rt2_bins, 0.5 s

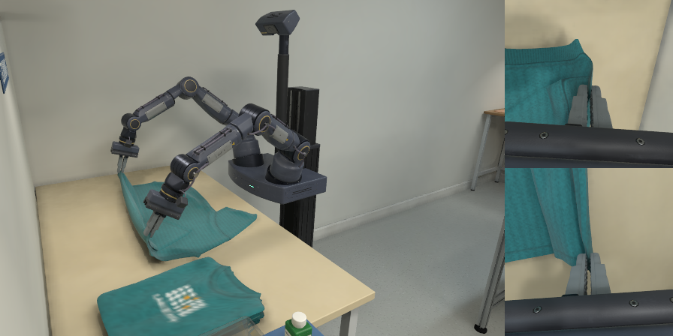R 665 -272 93, 29 -4 -96, 95 -13 29, 4. L 748 347 91, 54 -7 -84, 83 -12 54, 4. Base. Camera 1038 1317 625, -54 -78 -32, -83 56 1

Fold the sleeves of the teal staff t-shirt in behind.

0 165 122 88 129 135 128 255 166 123 88 128 129 128 251 128 128 128
